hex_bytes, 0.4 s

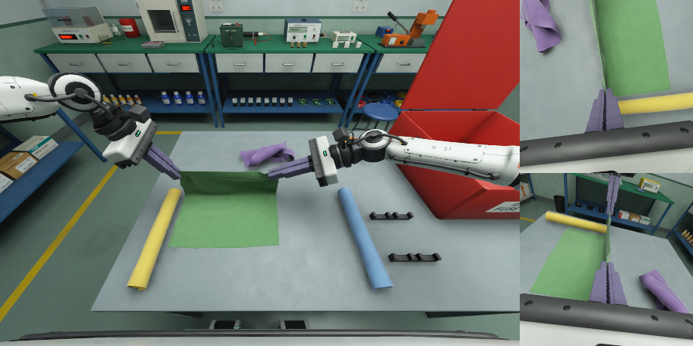R 40 380 336, -88 46 6, 2 -10 99, 2. L -244 377 334, 31 95 9, 0 9 -100, 2. Base. Head 0 48. Camera 1299, 0 74 67, 100 0 0

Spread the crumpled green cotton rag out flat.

8186007EE7B17D46F2FFF7ECA077ED8BA89585DFFF800800800800800
